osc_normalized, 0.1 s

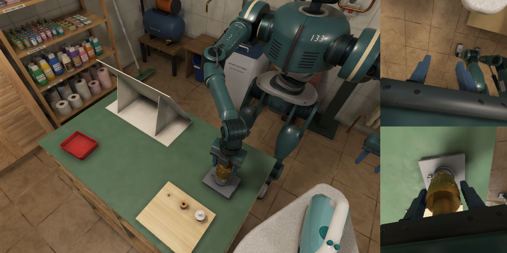R 568 4 106, 1 -1 -100, -10 100 -1, 65. L 263 406 131, 0 0 -100, 0 -100 0, 50. Base. Camera 985 157 805, -53 -40 -75, -60 80 1

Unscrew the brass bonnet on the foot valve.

[0.002, -0.001, 0.000, -0.001, -0.001, -0.348, -0.29, 0.000, 0.000, 0.000, 0.000, 0.000, 0.000, 0.08, 0.000, 0.000, 0.000]
